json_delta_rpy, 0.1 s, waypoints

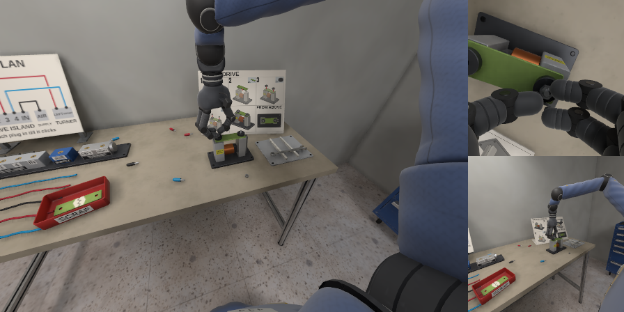R 637 -84 120, 0 0 -100, -34 94 0, 2, tips 0 -14 159, 15 13 161, -15 7 158. Base. Head -14 40. Camera 138 -25 433, 74 -18 -65, -24 -97 0

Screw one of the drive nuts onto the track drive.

{"arm": {"position": {"x": -0.9, "y": -5.4, "z": -1.3}, "rotation": {"roll": 0.1, "pitch": 0.2, "yaw": -45.6}, "grip": 0.00, "thumb": {"thumb_x": 0.0, "thumb_y": 4.8, "thumb_z": -3.2}, "index": {"index_x": 0.0, "index_y": -7.4, "index_z": -3.5}, "middle": {"middle_x": 0.0, "middle_y": 0.8, "middle_z": -0.5}}, "base": {"forward": 0.1, "left": 0.1, "turn_left": 0.0}, "head": {"pan": 0.6, "tilt": 0.0}}
